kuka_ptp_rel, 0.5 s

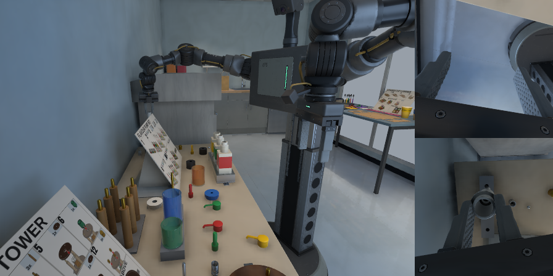R joints 111 40 -136 61 -75 15 -153, 586 -568 247, -3 -26 -97, -99 15 -1, 26. L joints 135 64 -132 117 -81 16 -62, 417 462 299, 0 0 -100, -33 -94 0, 78. Torso joints 805. Base. Camera 870 804 486, -42 -86 -29, -89 45 -1

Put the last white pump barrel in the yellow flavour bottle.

R: PTP_REL {A1 10.83, A2 0.48, A3 0.20, A4 27.46, A5 -3.78, A6 0.42, A7 28.16}
R: GRIP(19.5)
L: PTP_REL {A1 -0.11, A2 0.04, A3 -0.05, A4 -0.08, A5 0.08, A6 -0.09, A7 -0.10}
